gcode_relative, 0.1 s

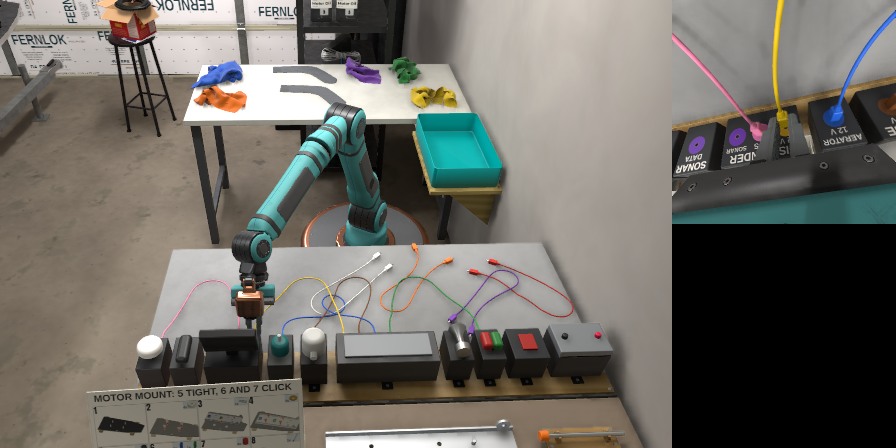R 919 -279 63, 57 7 -82, -13 99 0, 13. Camera 1807 1 1209, -76 -6 -65, -9 100 1

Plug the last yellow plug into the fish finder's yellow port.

G91 G1 X2.0 Y0.2 Z-1.0 A0.0 B0.0 C0.0 S0.1
